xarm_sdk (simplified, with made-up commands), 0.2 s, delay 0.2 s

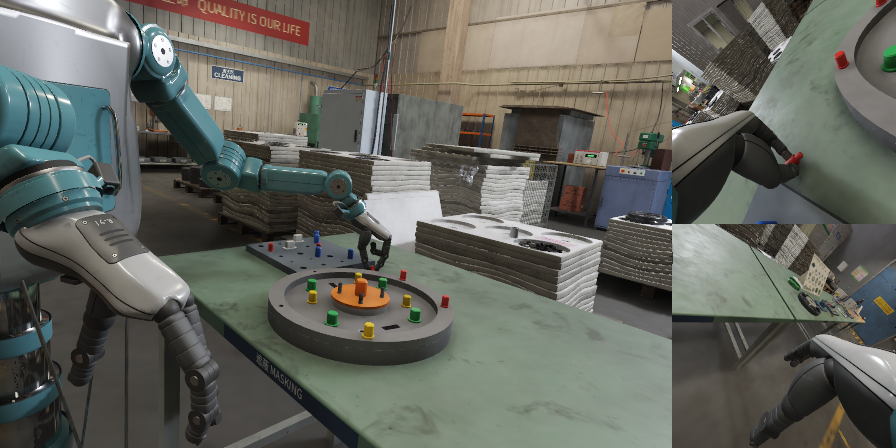R 473 -206 137, 0 0 -100, 100 0 0, 96, tips 15 -12 123, 21 106 124, 4 106 125. L 461 579 18, 0 -1 -100, -93 -37 0, 1, tips 15 -34 124, 16 -57 125, 6 -44 66. Base. Camera 693 -434 342, -31 93 -21, 94 34 9
right.set_servo_cartesian([473.4, -206.2, 136.9, -180.0, 0.0, 90.0])
right.set_gripper_position(850)
right.move_thumb(15.0, -12.0, 123.1)
right.move_index(21.2, 105.6, 124.3)
right.move_middle(4.0, 106.3, 125.3)
left.set_servo_cartesian([460.9, 578.5, 17.8, 179.7, -0.4, -68.5])
left.set_gripper_position(9)
left.move_thumb(15.4, -34.5, 124.0)
left.move_index(16.0, -57.1, 125.2)
left.move_middle(6.5, -44.1, 66.3)
base.move(0.0, 0.0, 0.0)

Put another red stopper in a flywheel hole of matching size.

right.set_servo_cartesian([473.5, -206.3, 137.2, -180.0, 0.0, 90.0])
left.set_servo_cartesian([445.0, 592.3, 57.6, 179.8, -0.3, -64.7])
left.set_gripper_position(0)
left.move_thumb(16.5, -43.6, 121.4)
left.move_index(18.0, -48.1, 122.3)
left.move_middle(6.5, -44.1, 62.7)
base.move(-0.1, 0.0, 0.0)
